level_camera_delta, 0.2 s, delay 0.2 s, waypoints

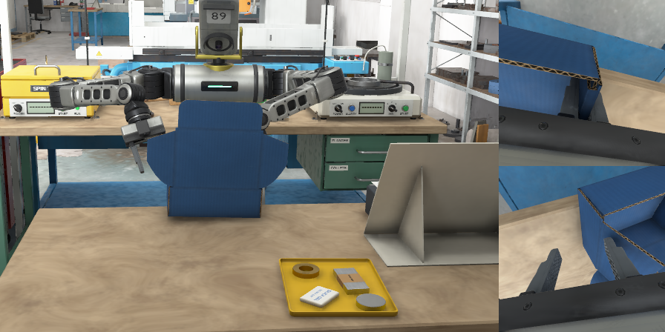R -245 470 1750, 35 83 -44, 93 -25 26, 60. L 23 555 1764, -1 99 -14, 99 3 13, 9. Base. Camera 1433, 1 26 97, 100 -2 0

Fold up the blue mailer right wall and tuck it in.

R520505485534498498527 L499501501501500496491 B501500500
